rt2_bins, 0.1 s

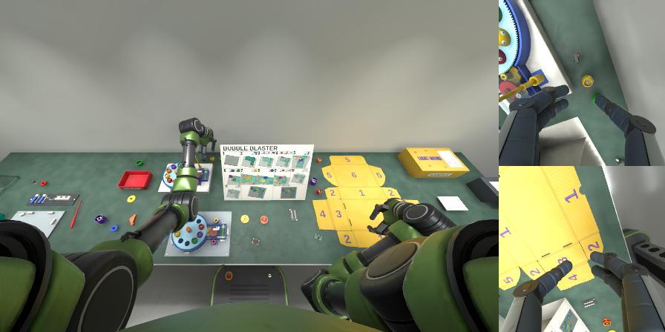R 301 -482 912, 0 0 -100, -94 34 0, 26, tips 0 -23 146, 12 21 147, -12 21 147. L 715 223 848, -3 2 -100, 87 -50 -4, 38, tips 0 28 146, 12 -27 147, -12 -27 147. Base. Head 0 54. Camera 106 -1 1565, 58 0 -81, 0 -100 0

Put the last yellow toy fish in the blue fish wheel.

0 128 128 128 128 128 128 202 128 128 128 128 128 128 128 128 128 129 128 125 128 128 128 178 128 128 128 128 128 128 128 128 128 128 128 128 128 128
